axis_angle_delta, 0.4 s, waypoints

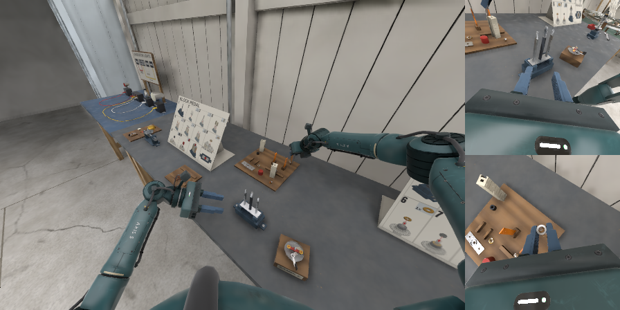R 689 -406 86, 62 -2 -79, -2 -100 1, 17. L 440 -15 94, -8 -94 -34, -99 10 -2, 40. Base. Camera 116 -13 548, 79 -11 -60, -14 -99 0

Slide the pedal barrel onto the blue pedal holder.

right position: -0.8 0.7 8.8; rotation: -0.01 -0.03 1.00 0.5; gripper: 0.0
left position: 0.0 0.0 0.0
base: 0.0 0.0 0.0
